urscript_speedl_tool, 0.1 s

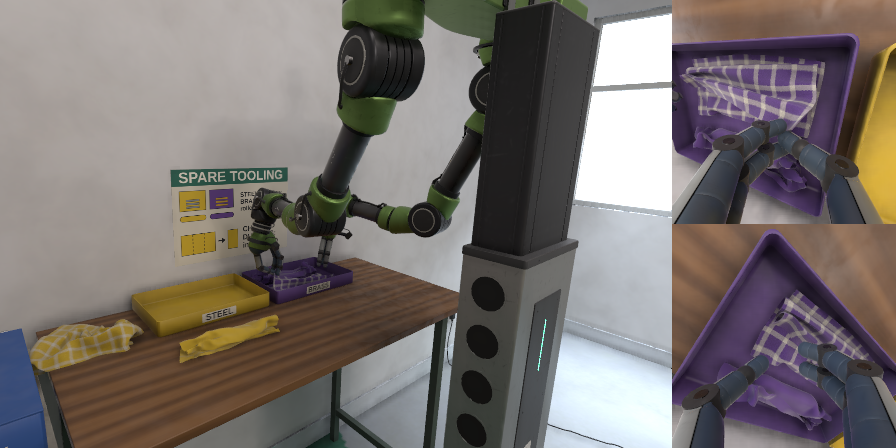R -31 432 1376, -16 98 -14, -4 -15 -99, 30, tips 0 -24 145, 12 23 146, -12 23 147. L -190 430 1250, 28 93 25, -71 38 -59, 0, tips 0 2 144, 12 -6 148, -12 1 146. Base. Camera 1344, 1 21 98, 100 -4 0

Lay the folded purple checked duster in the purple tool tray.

speedl(in_tool([0.012, 0.019, 0.006, 0.08, 0.06, -0.38]), a=5) # right
rq_move(213) # right
set_thumb([0.000, 0.000, 0.000]) # right
set_index([0.000, 0.000, 0.000]) # right
set_middle([0.000, 0.000, 0.000]) # right
speedl(in_tool([0.000, 0.000, 0.000, 0.00, 0.00, 0.00]), a=5) # left
rq_move(255) # left
set_thumb([0.000, 0.000, 0.000]) # left
set_index([0.000, 0.000, 0.000]) # left
set_middle([0.000, 0.000, 0.000]) # left
set_base([0.000, 0.000, 0.00])
